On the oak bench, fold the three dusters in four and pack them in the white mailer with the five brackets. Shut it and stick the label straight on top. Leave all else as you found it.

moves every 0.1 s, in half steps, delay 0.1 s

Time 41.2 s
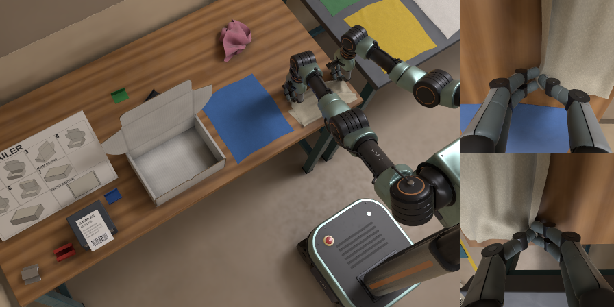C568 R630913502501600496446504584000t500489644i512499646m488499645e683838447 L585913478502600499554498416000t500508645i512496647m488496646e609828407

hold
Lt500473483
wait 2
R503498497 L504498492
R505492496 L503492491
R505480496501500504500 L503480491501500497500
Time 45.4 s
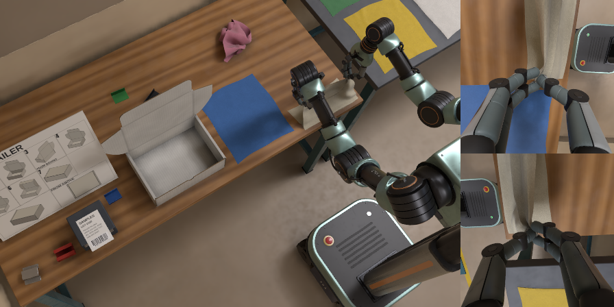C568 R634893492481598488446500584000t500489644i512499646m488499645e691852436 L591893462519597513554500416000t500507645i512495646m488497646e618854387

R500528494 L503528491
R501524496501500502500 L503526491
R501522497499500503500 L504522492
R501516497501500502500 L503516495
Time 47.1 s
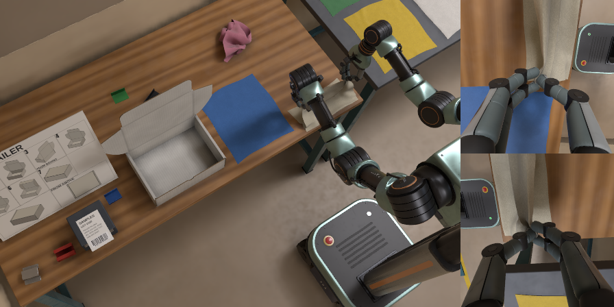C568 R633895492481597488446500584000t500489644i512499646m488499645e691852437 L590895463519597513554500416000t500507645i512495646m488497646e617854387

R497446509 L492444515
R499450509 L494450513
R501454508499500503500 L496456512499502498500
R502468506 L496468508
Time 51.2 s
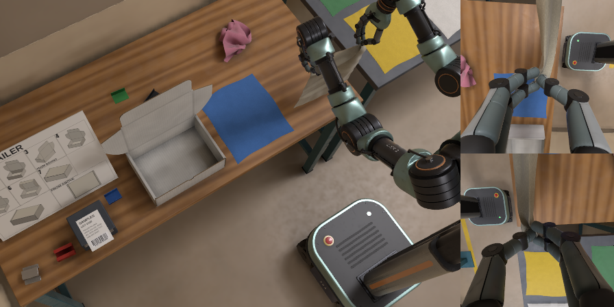C568 R632845496480597487446500584000t500489644i512499646m488499645e689812442 L588844468521597513554500416000t500507645i512495646m488497646e613812394

hold
hold
hold
R501496502 L498496501
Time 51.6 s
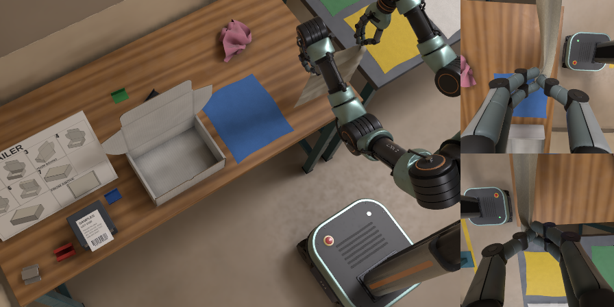C568 R632845496480597487446500584000t500489644i512499646m488499645e689812442 L588844468521597513554500416000t500507645i512495646m488497646e613812394

R497494505502500499500 L496494506
R492490513501500497500 L490490514501500502500
R486488521503500497500 L486488521499500504500
R482486527503500497500 L483486526
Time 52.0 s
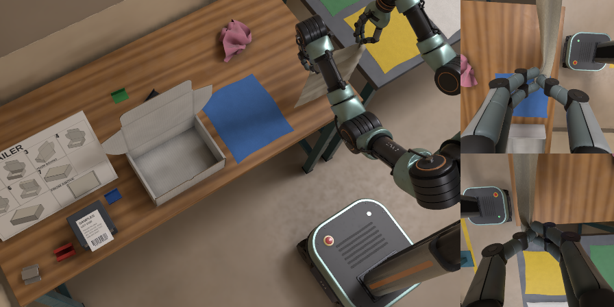C568 R630843498481597487446501584000t500489644i512499646m488499645e687809445 L586843470520597512554500416000t500507645i512495646m488497646e611809396

R480484530503500497500 L480484530497500505500
R481480532503500497500 L478482530
R480482530503500497500 L480484530499500504500
R482484529503500497500 L482484527499498504500
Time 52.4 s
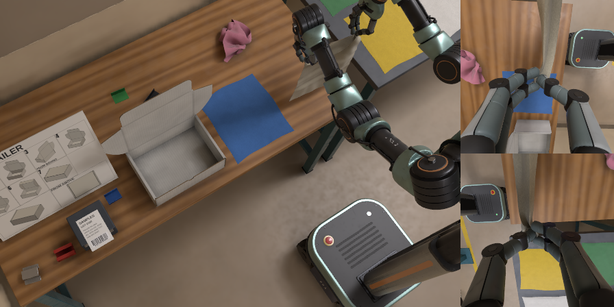C568 R627841504483598489446500584000t500489644i512499646m488499645e685803449 L582841476517598511553500416000t500507645i512495646m488497646e608803400

R487486523503500497500 L486486521
R490488516 L490488516499500503500
R496492508 L494492508
R499496503
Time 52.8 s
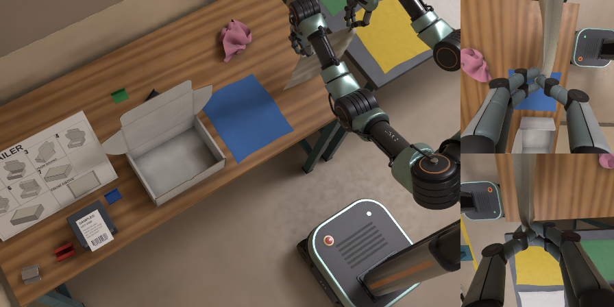C568 R623839510486598490446500584000t500489644i512499646m488499645e682794454 L579839482515598509554500416000t500507645i512495646m488497646e605794405

R502496499
hold
hold
hold
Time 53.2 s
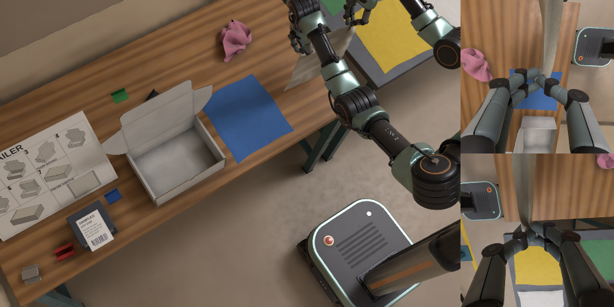C568 R623838510485598491446500584000t500489644i512499646m488499645e682794455 L579839482515598510554500416000t500507645i512495646m488497646e604794405

hold
hold
L501496497 B507500500
B519500500
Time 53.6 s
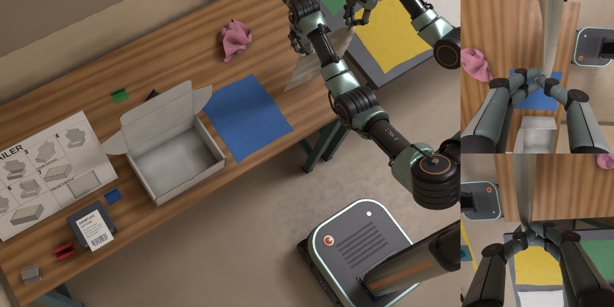C568 R623838510485598491446500584000t500489644i512499646m488499645e682794455 L579839482515598510554500416000t500507645i512495646m488497646e604794405

B533501500
B541501500
B544501499
B541500499
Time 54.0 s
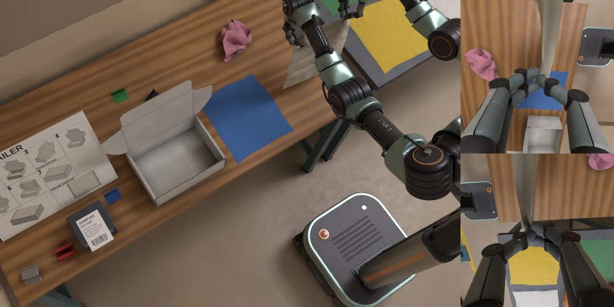C568 R615838521485598491446500584000t500489644i512499646m488499645e673793469 L571838493515598510554500416000t500507645i512495646m488497646e595793419

B532500500
B518500500
L511488484
hold
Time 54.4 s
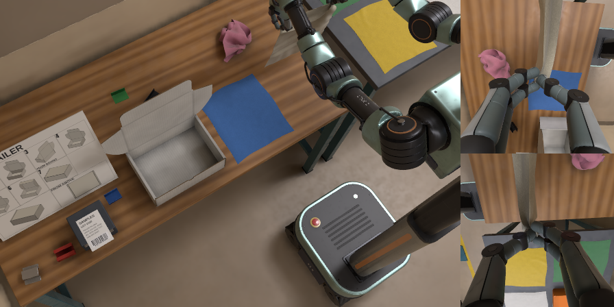C568 R608839533486598490446501584000t500489644i512499646m488499645e668795475 L564839505515598509554500416000t500507645i512495646m488497646e591795426

hold
hold
hold
hold
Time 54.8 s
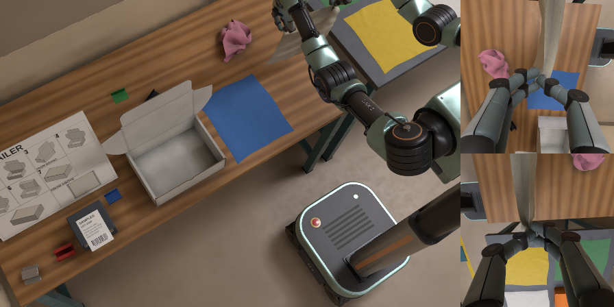C568 R610838530485598491446500584000t500489644i512499646m488499645e668794475 L566838502515598510554500416000t500507645i512495646m488497646e591794426

hold
hold
hold
hold
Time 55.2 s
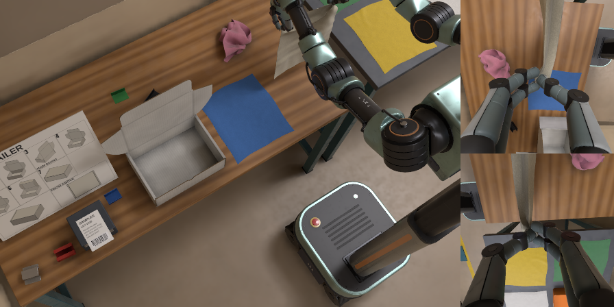C568 R609839532485598491446500584000t500489644i512499646m488499645e668794475 L565839504515598509554500416000t500507645i512495646m488497646e591794426

hold
R500502500 L500502500
R502512499e499506504 L499512498e497506503
R503528497e499524504 L501528497e497524503
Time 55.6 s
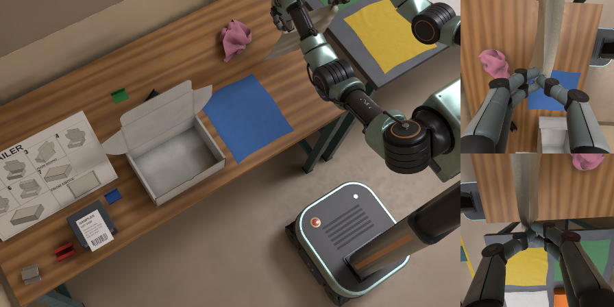C568 R609839531485598491446500584000t500489644i512499646m488499645e668794475 L565839503515598510554500416000t500507645i512495646m488497646e591794426

R503540497e499536504 L503540495e497536503
R503542497e499536504 L503542495e497538503
R503538497e499534504 L501538497e497536503
R503526497e499526504 L501524497e497524503
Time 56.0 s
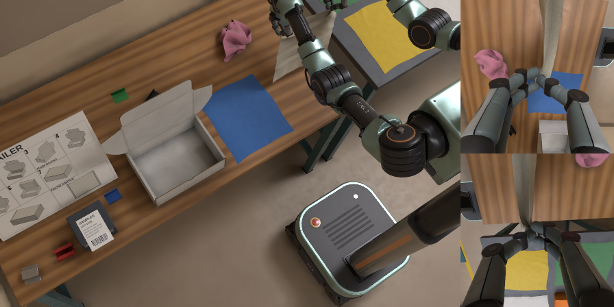C568 R609847531485598491446500584000t500489644i512499646m488499645e668801475 L565847503515598510554500416000t500507645i512495646m488497646e591802426

hold
R501496497
hold
hold
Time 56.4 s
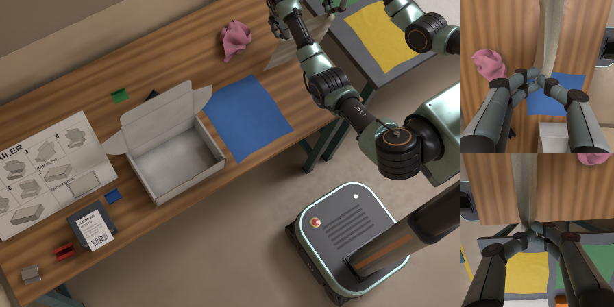C568 R609850531485598491446500584000t500489644i512499646m488499645e668806475 L565850503515598510554500416000t500507645i512495646m488497646e591806426

hold
hold
R504502494 L503502495
R508504491 L505506490
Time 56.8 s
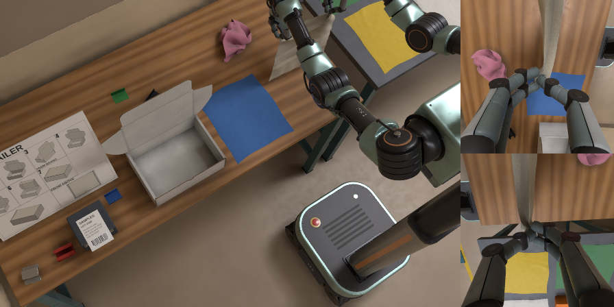C568 R609850531485598491446500584000t500489644i512499646m488499645e668805475 L565850503515598510554500416000t500507645i512495646m488497646e591806426

R512510486 L510510484
R515516480499500503500 L514516479
R517522475 L517522474501500497500
R519526475 L516526472
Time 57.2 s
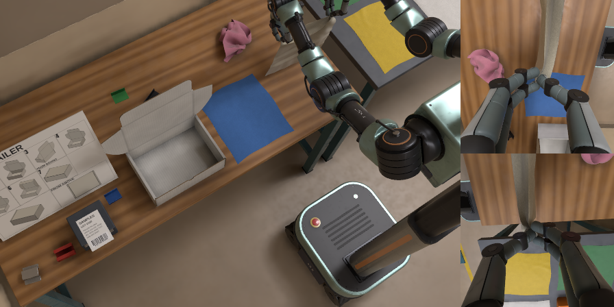C568 R611853528484598490446500584000t500489644i512499646m488499645e670812472 L567853500515598510554500416000t500507645i512495646m488497646e593812423

R518528473498500501500 L516526472501500497500
R518526471497500503500 L518526471501500497500
R518526473 L518528471501500497500
R520528472499500503500 L518528471501500497500
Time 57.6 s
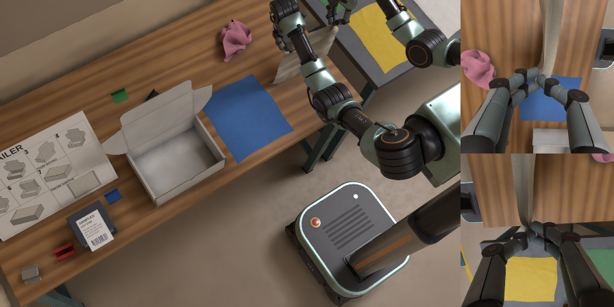C568 R614858523483598489446500584000t500489644i512499646m488499645e672817468 L570858495517598511554500416000t500507645i512495646m488497646e596818419

R518526473499500503500 L518526471503500497500
R518526473497500505500 L518526471503500495500
R518526473 L516528472
R518526473497498503500 L517526474501500497500
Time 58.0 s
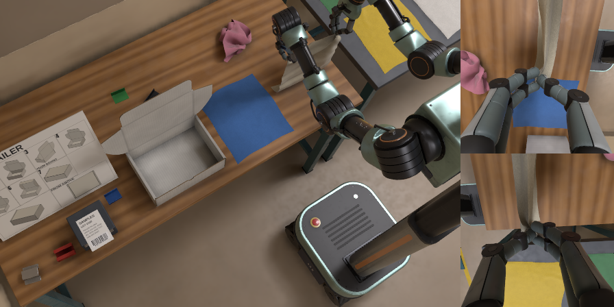C568 R618865517480597488447500585000t500489644i512499646m488499645e677826461 L574865489520597513554500416000t500507645i512495646m488497646e600826412

R518526473497498503500 L518526473503500497500
R519526475497500505500 L518526473503500495500
R518528473497500505500 L516528472503500495500
R518528473497500505500 L516526472503500495500
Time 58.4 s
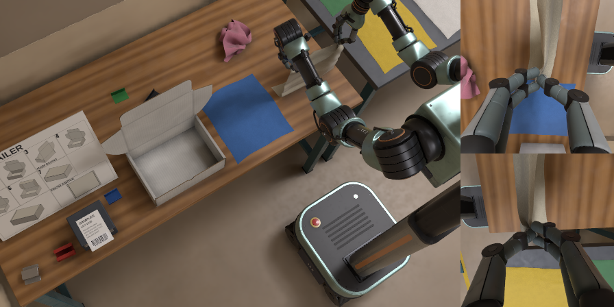C568 R621870513478597486446500584000t500489644i512499646m488499645e680830457 L577870485522597514554500416000t500507645i512495646m488497646e602830408

R518528473497500503500 L516528472503500495500
R519526475497500503500 L517526474504500494500
R519526475496500506500 L517528474
R518526473496500508500 L517528474503500497500
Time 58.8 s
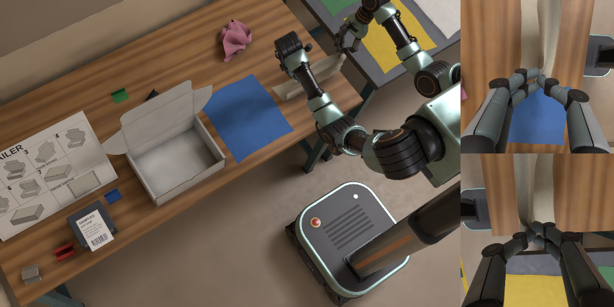C568 R624876507475596484446500584000t500489644i512499646m488499645e684835452 L580876479526595516554500416000t500507645i512495646m488498646e605835402

R518526473496500508500 L517526474504500494500
R518528473494500508500 L518528471504502494500
R517528475496500506500 L516526472503502495500
R519528475497500505500 L517528474503500495500
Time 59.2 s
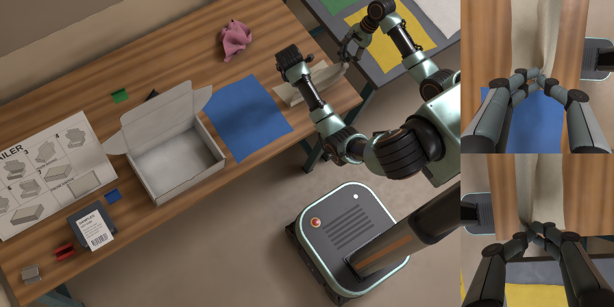C568 R628883501469593481446500584000t500489644i512499646m488499645e691840447 L584883473529594519554500416000t500507645i512495646m488498646e608840394

R518526473 L517528474503500495500
R518528473499500503500 L518528471504500494500
R515524476497500503500 L515522474
R515520480497500503500 L512520479503500495500
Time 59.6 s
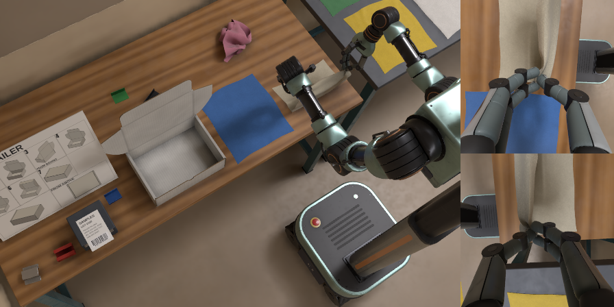C568 R631888497468592480446500584000t500489644i512499646m488499645e694842442 L587889469532592521554500416000t500507645i512495646m488498646e610842389

R510514486499500503500 L508514487
R508508491 L505510490
hold
R502500499
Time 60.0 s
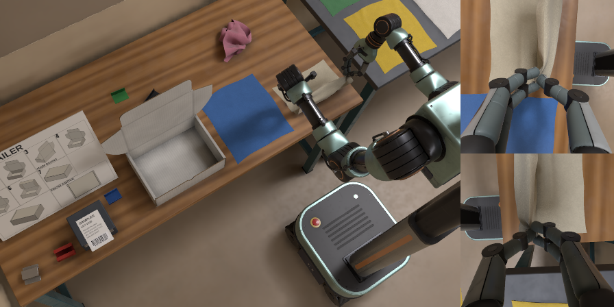C568 R633892494466592478446500584000t500489644i512499646m488499645e697843440 L589892465534591522554500416000t500507645i512495646m488498646e611843385

L501498497
R502498499
hold
hold
hold
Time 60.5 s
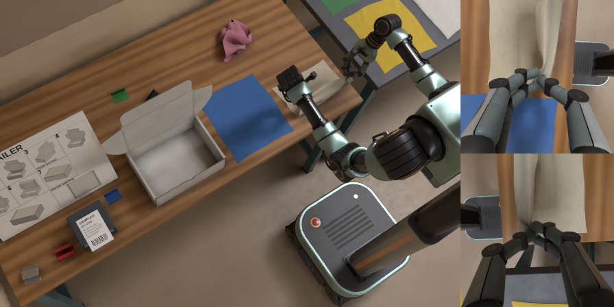C568 R633892494466592478446500584000t500489644i512499646m488499645e697843440 L589892465534591522554500416000t500507645i512495646m488498646e611843385

hold
B506501500
B518502501
B531503501
B534504501
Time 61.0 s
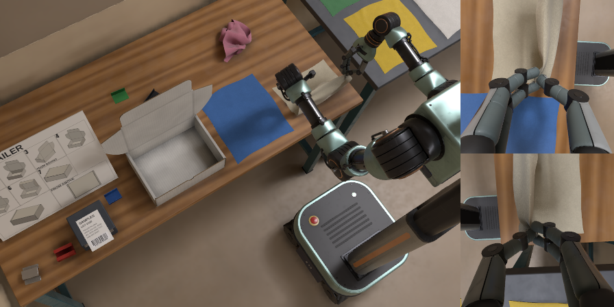C568 R630891498466592479446500584000t500489644i512499646m488499645e693843445 L586892469534591522554500416000t500507645i512495646m488498646e607843390

B527503501
B514501501
R508492487501500502500
L513488483503500501500
